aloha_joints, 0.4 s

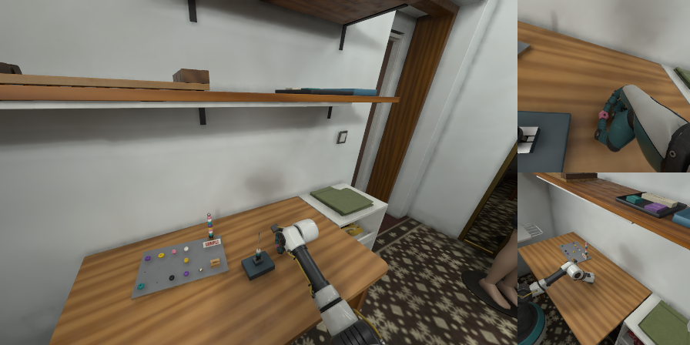R joints 26 29 85 27 -69 25, 581 -414 10, 10 24 -96, 92 -39 0, 5, tips 18 32 106, 18 61 107, 7 44 69, -9 40 62, -21 39 56. Torso joints 313. Base. Camera 105 -49 628, 80 -44 -40, -47 -88 3
[0.462, 0.505, 1.476, 0.478, -1.199, 0.438, 0.05, 0.018, 0.032, 0.106, 0.018, 0.061, 0.107, 0.007, 0.044, 0.069, -0.009, 0.040, 0.062, -0.021, 0.039, 0.056, 0.313, 0.000, 0.000, 0.000]

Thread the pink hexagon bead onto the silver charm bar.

[0.537, 0.584, 1.537, 0.633, -1.335, 0.335, 0.03, 0.018, 0.033, 0.105, 0.018, 0.058, 0.106, 0.007, 0.044, 0.067, -0.010, 0.041, 0.059, -0.021, 0.040, 0.054, 0.313, 0.000, 0.000, 0.000]
